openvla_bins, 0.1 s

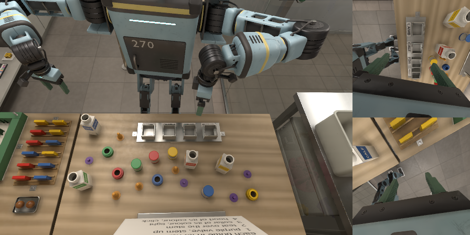R -530 -128 840, -5 48 88, -97 -24 8, 72. L 99 -68 737, -3 48 88, -21 85 -47, 110. Base. Camera 863, 4 -48 -88

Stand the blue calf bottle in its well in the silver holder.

128 128 128 128 128 128 167 128 128 128 128 128 128 255 136 139 131
